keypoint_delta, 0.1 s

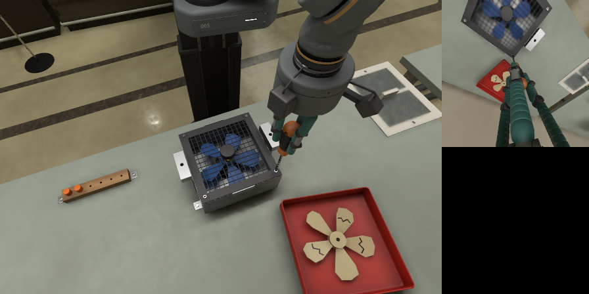R 118 435 268, 0 100 0, -18 0 98, 31. Base. Camera 687, -4 86 50, 100 4 0

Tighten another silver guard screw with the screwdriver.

R499501499478500511523500490 B500500500
